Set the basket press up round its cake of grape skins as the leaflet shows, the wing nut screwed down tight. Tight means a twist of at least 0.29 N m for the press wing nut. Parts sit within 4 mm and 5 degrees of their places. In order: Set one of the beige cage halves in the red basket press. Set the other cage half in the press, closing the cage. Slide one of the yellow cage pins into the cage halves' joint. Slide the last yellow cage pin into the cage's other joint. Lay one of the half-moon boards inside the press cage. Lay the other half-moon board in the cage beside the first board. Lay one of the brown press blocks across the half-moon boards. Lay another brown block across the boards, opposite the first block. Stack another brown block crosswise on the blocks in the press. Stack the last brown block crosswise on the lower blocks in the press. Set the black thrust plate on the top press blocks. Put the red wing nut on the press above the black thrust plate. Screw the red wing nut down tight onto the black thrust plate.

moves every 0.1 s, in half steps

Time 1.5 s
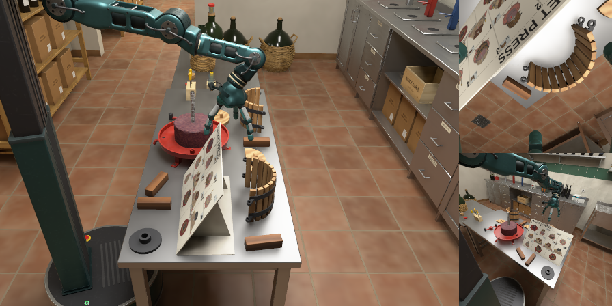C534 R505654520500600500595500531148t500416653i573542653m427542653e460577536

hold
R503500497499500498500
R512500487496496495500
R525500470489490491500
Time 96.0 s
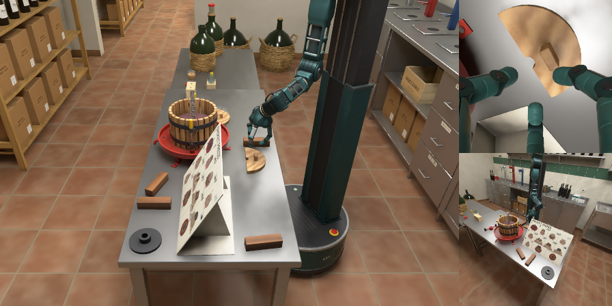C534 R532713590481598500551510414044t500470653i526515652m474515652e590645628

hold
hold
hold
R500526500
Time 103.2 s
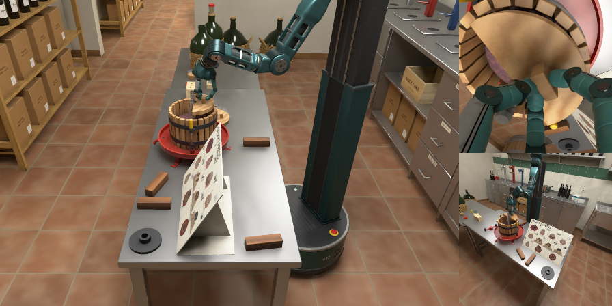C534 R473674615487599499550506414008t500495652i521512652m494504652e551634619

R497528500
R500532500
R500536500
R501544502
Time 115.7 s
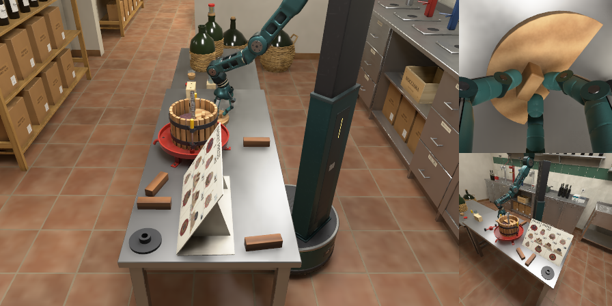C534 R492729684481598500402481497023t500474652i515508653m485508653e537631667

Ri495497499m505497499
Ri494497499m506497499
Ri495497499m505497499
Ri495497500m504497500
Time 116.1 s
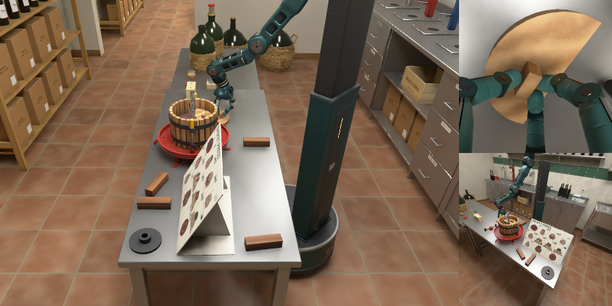C534 R492729684481598500402481497016t500474652i510506653m490506653e537631667

Ri495497500m504497500
Ri495497500m505497500
Rt500503499i495497497m504497497
Rt500509497i488493492m511493492
Rt500515494i482489486m518490486
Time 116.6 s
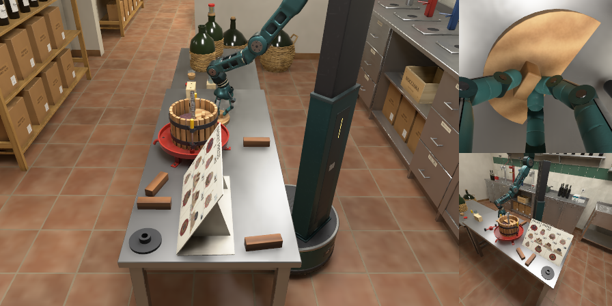C534 R492729684481598500402481497010t500475652i506503653m494504652e537631667

Rt500516493i481489485m519489486
Rt500516493i481489485m519489486
Ri481489486
hold
hold
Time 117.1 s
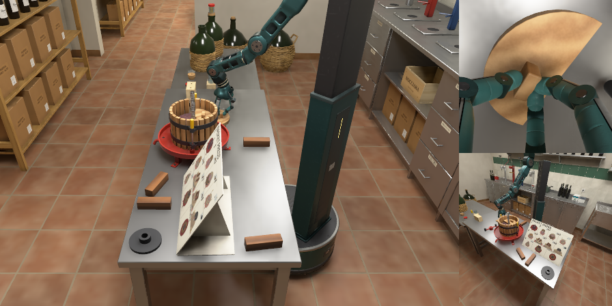C534 R492729684481598500402481497009t500476651i505503652m494503652e537631667

R498484501
R498466501
R503450500
R503442500
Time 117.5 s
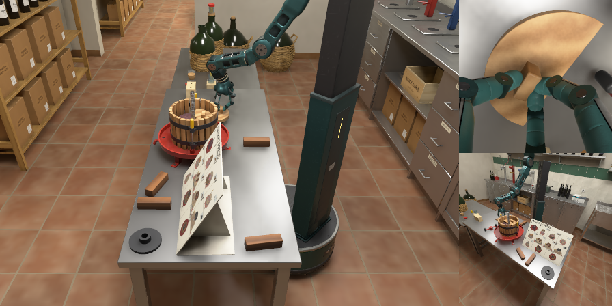C534 R492723684481598500402481497009t500476652i505503652m494503652e542635665

R502460499
hold
hold
hold
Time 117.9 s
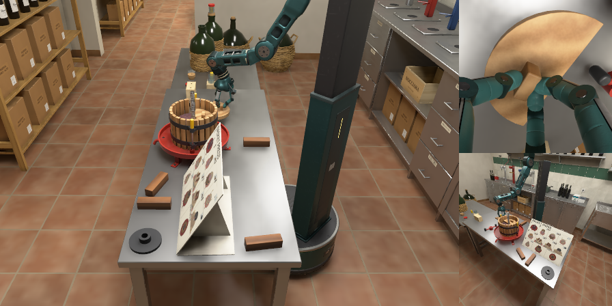C534 R492718684481598500402481497008t500476652i505503652m494503652e545636664

hold
hold
R487482501496482498500
R472466501492462499500
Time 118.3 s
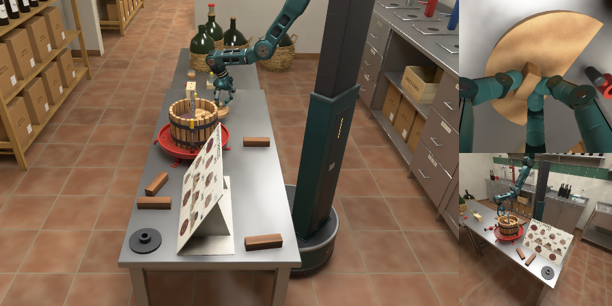C534 R490715684482598496402481489008t500476652i505503652m494503652e543636664

R457450500490450501500
R449438497492442499500
R444428491490440498500
R443422486490440498500
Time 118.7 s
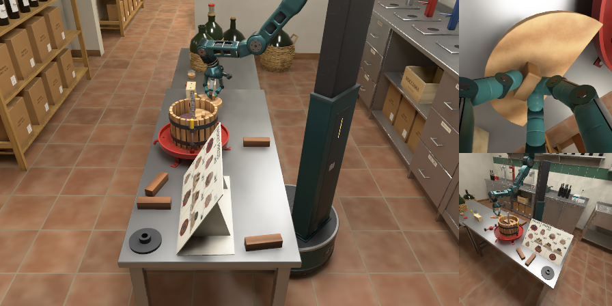C534 R481704683486598483413480456008t500476652i505503652m494503651e535631666

R442416482492438499500
R440414478492438499500
R444414472492438499500
R447416464494438500500
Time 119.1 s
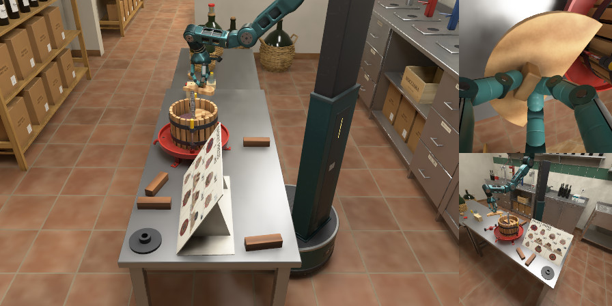C534 R467684677499596472446476419008t500476652i505503652m494503651e524622665

R450422456496438501500
R454428447496438501500
R460438439497438503500
R463448431497438503500
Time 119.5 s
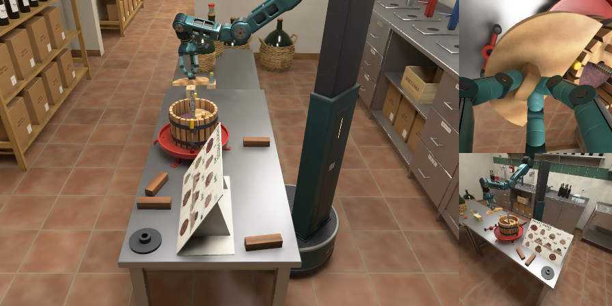C534 R458669665511595472488473404008t500476652i505503652m494503651e516614659

R468460427497438505500
R472470423498438507500
R477478419498440507500
R480484417498440507500
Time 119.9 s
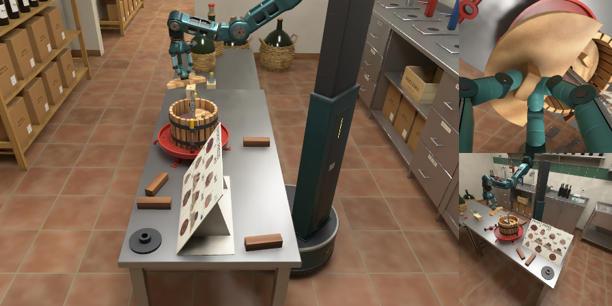C534 R452663648519596478533473410008t500476652i505503652m494503651e513611650

R484492418498440510500
R485496420498438513500
R489500424499440511500
R493502429499440511500
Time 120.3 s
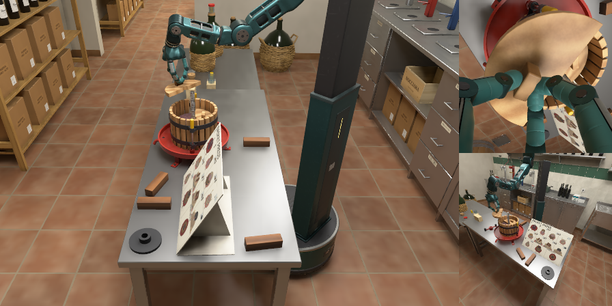C534 R449663632520597487572476434008t500476652i505503652m494503651e514612640

R496504435501440513500
R497506439501440513500
R501510446499440511500
R506512452499440508500
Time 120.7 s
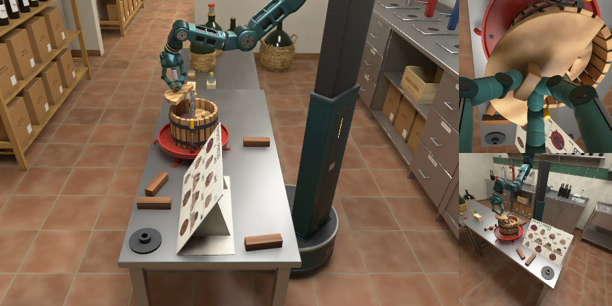C534 R448665619516599496595484473008t500476652i505503652m494503651e518616635

R508514464501446507500
R509514474500456506500
R508510488500476503500
R503502497500492500500
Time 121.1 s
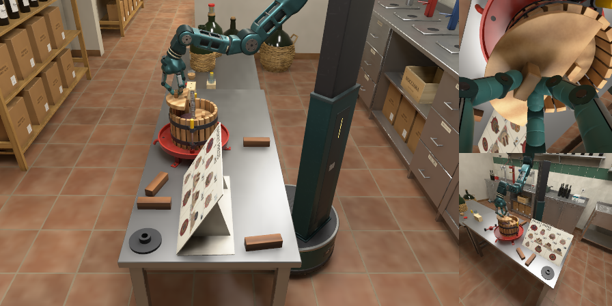C534 R450667614513599500599487499008t500476652i505503652m494503651e522619633

R500498500
hold
R503500500
R511510501
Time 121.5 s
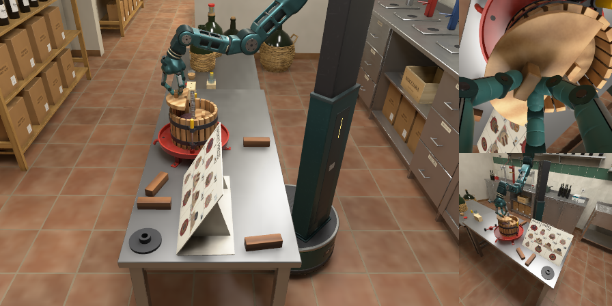C534 R450668614514599500599486499008t500476652i505503652m494503651e522619633

R523522501498500501500
R525528502
R521526500497502500500
R513526499
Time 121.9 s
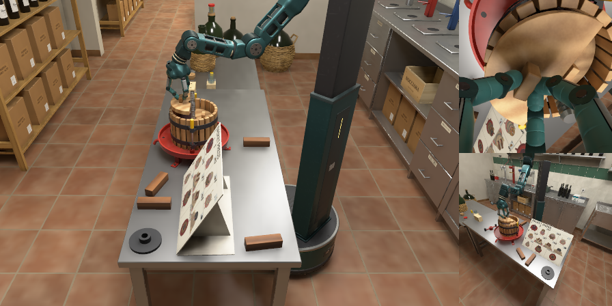C534 R455674614513599499599487499008t500476652i505503652m494503651e527624635

R506528500500500500500
R503530500
R500532500
R501542502
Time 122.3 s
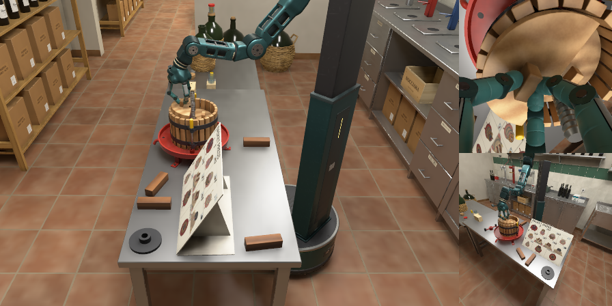C534 R455678615512599499599488499008t500476651i506503652m494503651e528625635

R501560502
R496566498
R492546497
R499528498
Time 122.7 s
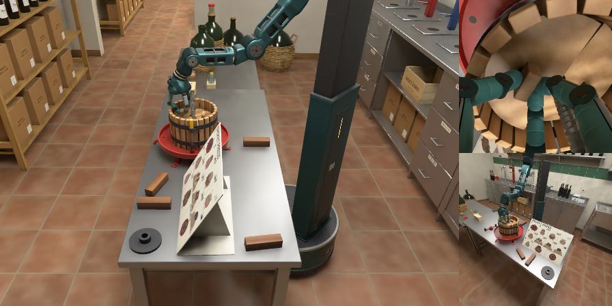C534 R455691614514599499599486499008t500476651i505503652m494503651e528625635

R504516502
R504506502
hold
hold
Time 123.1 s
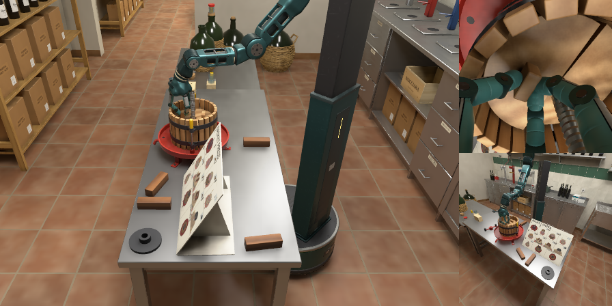C534 R455692615514599499599486499008t500476651i505503652m494503651e527624635

hold
R500502500t500513496i488493491m511494492
R500500500500500503500t500507499i502501498m498501498
R498500501t500503501i512507501m488507501
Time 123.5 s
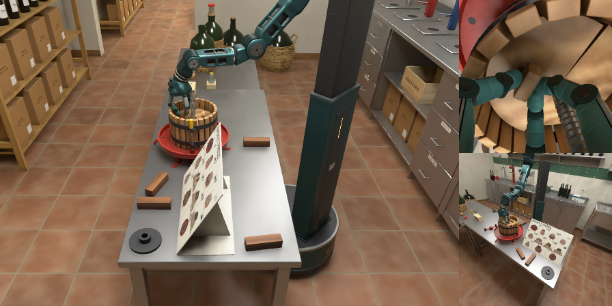C534 R455692615513599499599487499010t500475652i506504651m494504651e528624635

R497502500500500503500i513508501m487507501
Ri512507502m488507502
R500500500500500503500t500503499i508504500
R500500500500500503500i502501500m498501500
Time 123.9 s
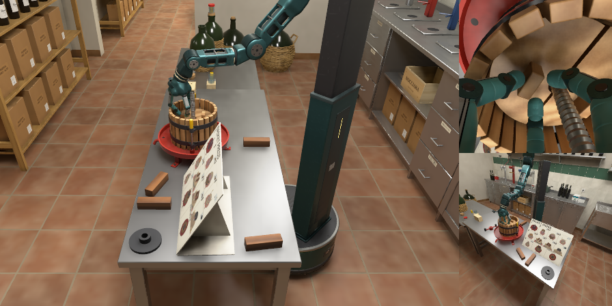C534 R454692615512599499599488499030t500478653i521512652m480512653e528625635

R500500500500500503500m501500500
R498498501500500503500i498499500
R500484500
R500468500t500499500
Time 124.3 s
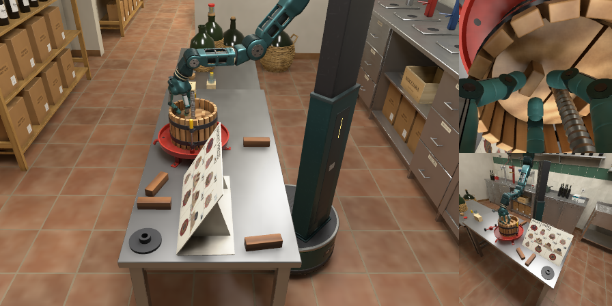C534 R454690615510599499599490499027t500479652i519511652m481511652e528625635

R500452500
R500440500
R500432500
R500434500
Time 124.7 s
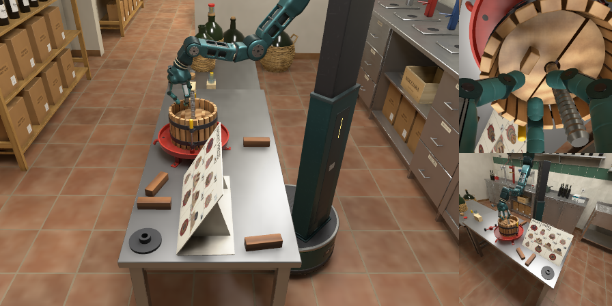C534 R454677615510600499600490499027t500478652i519511652m481511652e529626635

R500460500
R500486500
hold
hold
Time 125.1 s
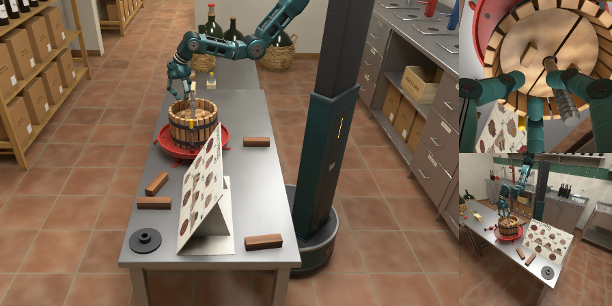C534 R454673615510599499599490499027t500478652i519511652m481511652e528625635

R491466502499504511500t500497500i503502500m498501500
R490432506500512521500t500491500i508504500m493504500
R517420507501520526500t500486500i512507500m488507500
R550430509505528527500t500484500i514508500m486508500
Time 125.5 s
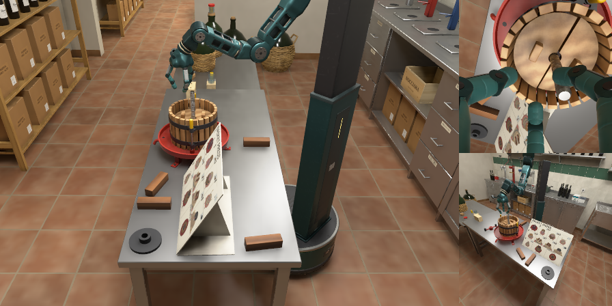C534 R455660616494600499599505488048t500467652i528516652m472516652e532628635

R587464511509532522500
R610500513509534513500
R617528517508530506500
R612544521507526502500
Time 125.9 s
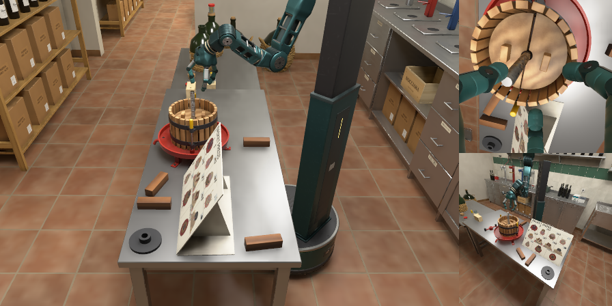C534 R475659618485599506594516469065t500459652i535520652m465520652e551638636

R605560525504520499500
R598570526500512497500
R592580520496506493500
R588586513492502488500
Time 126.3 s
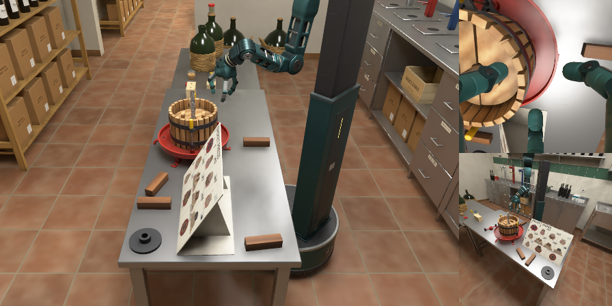C534 R498676624488599507590514459066t500459652i536521652m465520652e571644645

R585590505491500487500
R584590501491502489500
R585588503493506492500
R586586507498508494500
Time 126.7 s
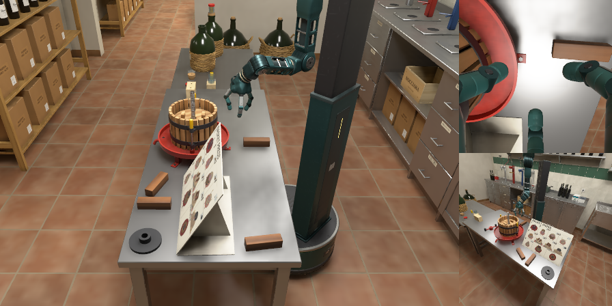C534 R517695624495600502590505456066t500459652i536521652m465520652e586645655

R587584511502508496500
R585580515500508497500
R577572515498506494500
R562558512495502491500
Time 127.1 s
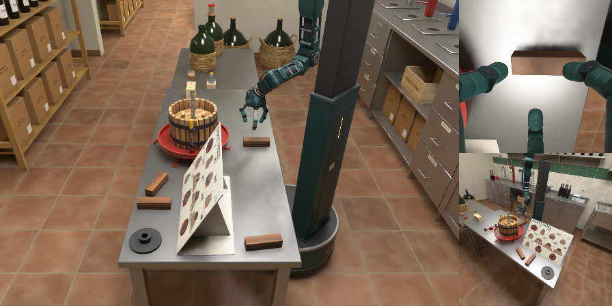C534 R534712627498600502588502452066t500459652i536521652m465520652e593643665

R535534506
hold
hold
R500500500
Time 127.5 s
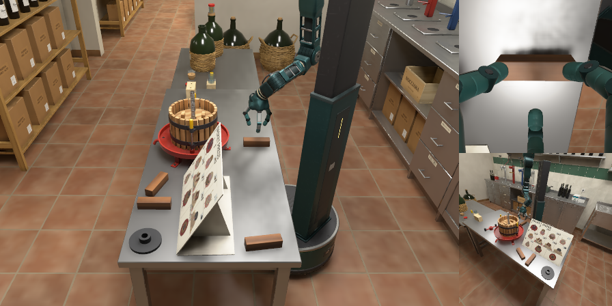C534 R537715627500600501588500452066t500459652i536521652m465520652e595643668

R500504500
R502522499
R500540497497502500500
R500550497
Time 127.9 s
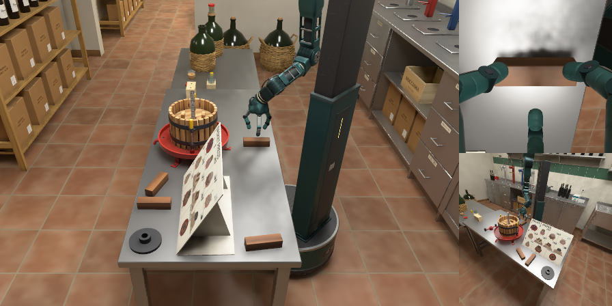C534 R538721627500600500587500451066t500459652i536521652m465520652e594643667

R499548498
R499542498
R500538500
R500532500
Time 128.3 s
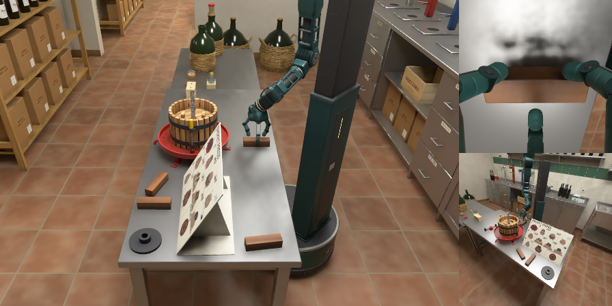C534 R537730627500600500587499451066t500459652i536521652m465520652e592644664

R500524500
R500512500
hold
R500500500
Rt500503500i498499500m502499500
Rt500508500i493496500m507496500
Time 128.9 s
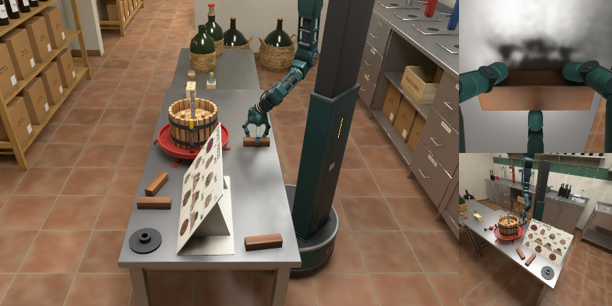C534 R537732627500600499587500451066t500459652i536521652m465520652e591644663

Rt500512500i490494500m510494500
Rt500511500i490494500m509495500
Rt500503499i496498499m504498499
Rt500503498i495497498m508496497
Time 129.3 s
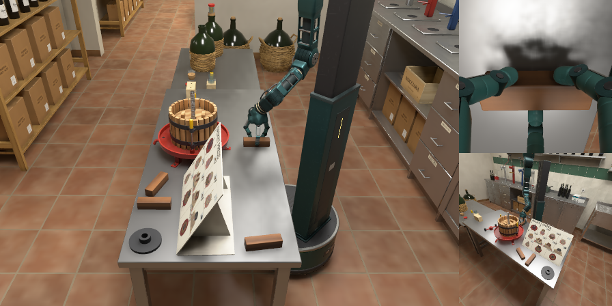C534 R537732627500600499587500451047t500470653i527516653m471517653e591644663

R500498500t500505497i492496496m512493495
R500490500
R500478500t500507498i491495497m513492495
R500468500m512493496
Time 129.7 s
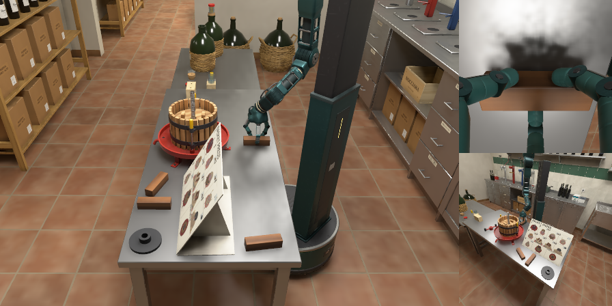C534 R537731627500600499587500451044t500471651i525514651m472516652e592644664

R500462500
R500456500
R500454500
R500470500
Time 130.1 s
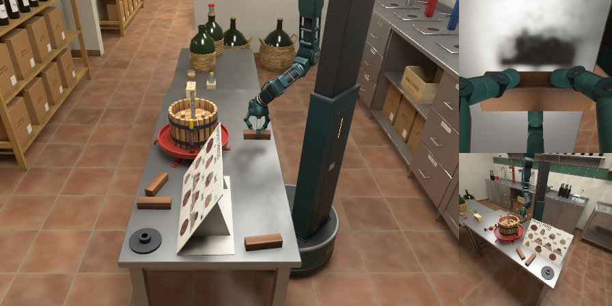C534 R537721627500600499587500451042t500473651i523514651m471517653e594643666

hold
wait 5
R499500498
hold
hold
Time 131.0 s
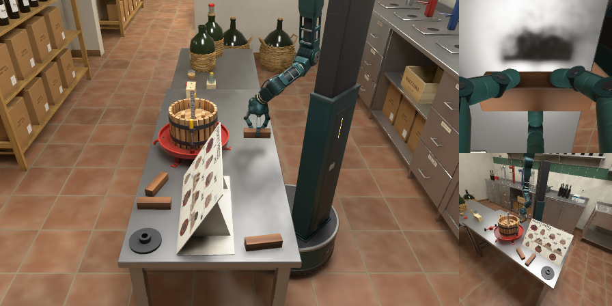C534 R537720627500600500587500451042t500473651i523513651m471517653e594643666

hold
R481476482494498508500
R463450461486496515500
R450434443483494517500
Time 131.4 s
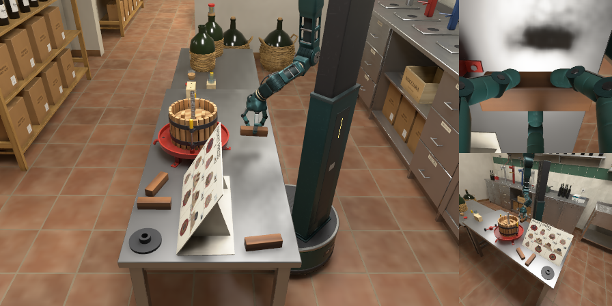C534 R533715623495600495588502453042t500473651i523513651m471517653e594643666

R443428433486492518500
R441426427491492514500
R444424424494492508500
R445422426495492504500
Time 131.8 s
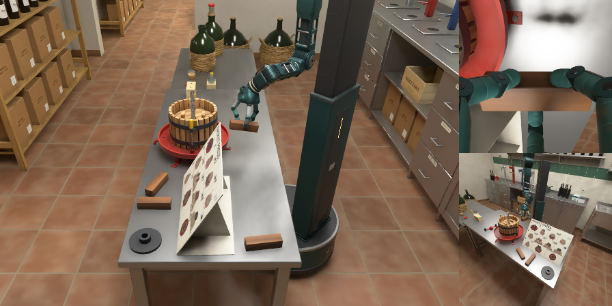C534 R521699607486598486590507457042t500473651i523513651m471517653e587645659

R446418430497490503500
R442414440498492501500
R433414448500492500500
R417422461
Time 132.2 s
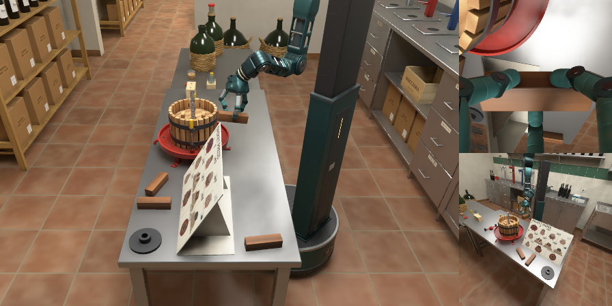C534 R505679592486598484593508464042t500473651i523513651m471517653e574645644

R404434475504500502500
R393446493505506503500
R388458506507510502500
R387474523507512496500
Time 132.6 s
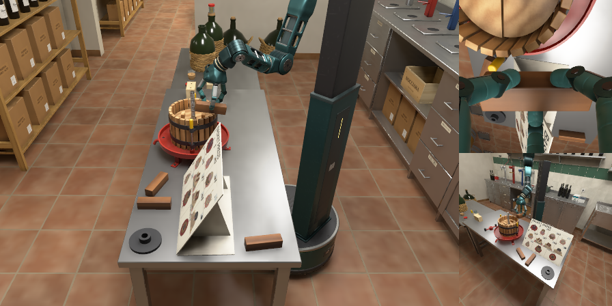C534 R482668592485598490591510460042t500473651i523513651m471517653e557639631

R390486535509514489500
R409498545510514481500
R433504545507512475500
R465506530504506483500
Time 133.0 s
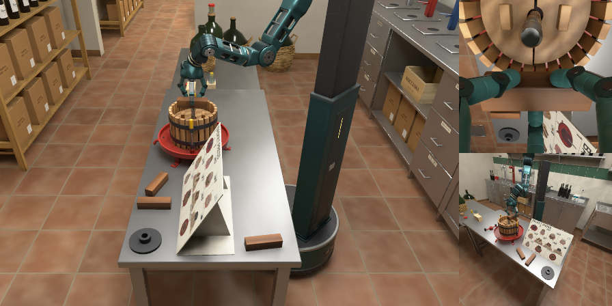C534 R465668601500600496588498452042t500473651i523513651m471517653e537629626

R489500512
hold
hold
hold
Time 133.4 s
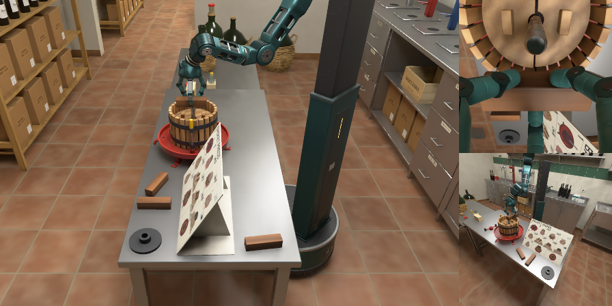C534 R465668602500600497588498452042t500473651i523513651m471517653e535628626

hold
R499518511498502501500
R500536521497502500500
R501544526497500500500
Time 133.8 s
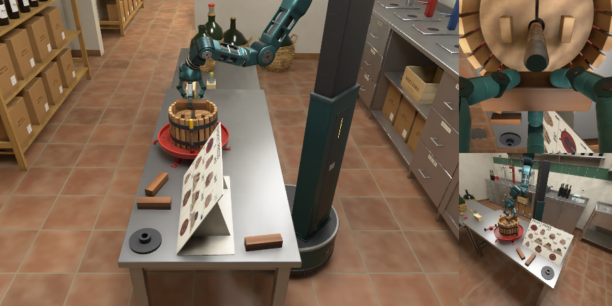C534 R464672604500600496587498451042t500473651i523513651m471517653e537629628

R502544520497500500500
R501550513
R500554506
R500550500
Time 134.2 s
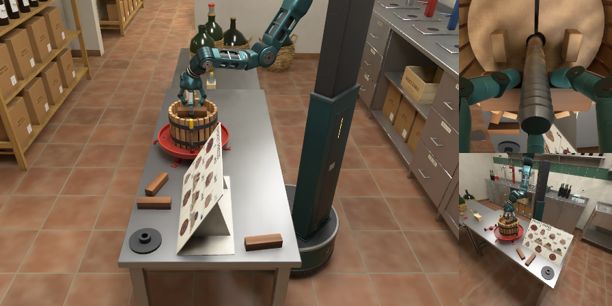C534 R464684607500600495587497451042t500473651i523513651m471517653e538631630

R499542498
R502532499498500501500
R501520502
R501510502
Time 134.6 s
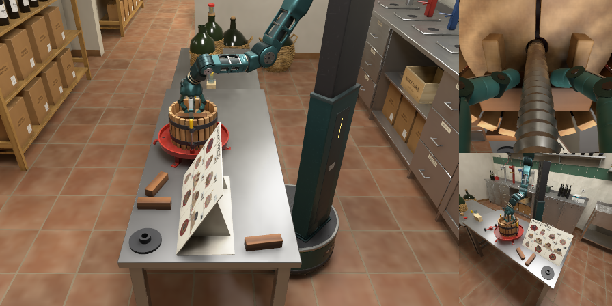C534 R464690607500600494587498451042t500473651i523513651m471517653e539631631

hold
hold
Rt500504499i495497498m512493496
Rt500499500i499500500m506496498
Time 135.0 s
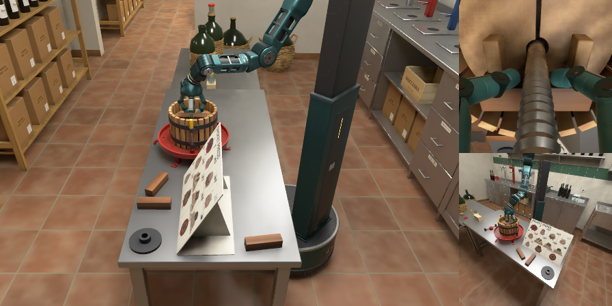C534 R464690607499600495587498451042t500472651i523513651m471517653e539631631

Rt500494501i505503501m501500499
Rt500493502i507504502m499501500
Rt500493501i507504501
Ri505503501m499501500
